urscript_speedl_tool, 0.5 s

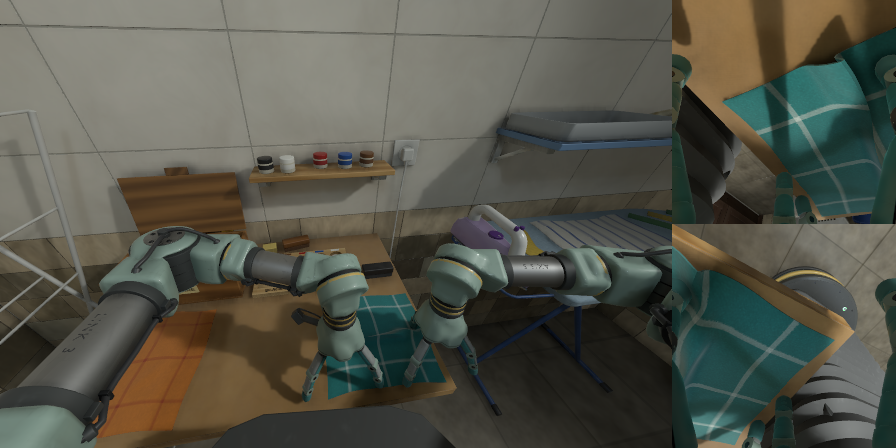R 208 511 253, 1 100 -9, 15 -9 -99, 142, tips 0 -82 146, 71 41 147, -71 41 147. L 8 511 229, 1 100 -10, -15 10 98, 142, tips 0 82 147, 71 -41 147, -71 -41 146. Base. Head -3 33. Camera 532, 0 55 83, 100 0 0

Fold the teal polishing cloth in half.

speedl(in_tool([0.000, 0.000, 0.000, 0.00, 0.00, 0.00]), a=5) # right
rq_move(16) # right
set_thumb([0.000, 0.000, 0.000]) # right
set_index([0.000, 0.000, 0.000]) # right
set_middle([0.000, 0.000, 0.000]) # right
speedl(in_tool([0.000, 0.009, -0.019, 0.00, 0.00, 0.00]), a=5) # left
rq_move(0) # left
set_thumb([0.000, 0.003, -0.001]) # left
set_index([0.000, 0.000, 0.000]) # left
set_middle([0.000, 0.000, 0.000]) # left
set_base([0.000, 0.000, 0.000])
set_head([0.00, 0.00])
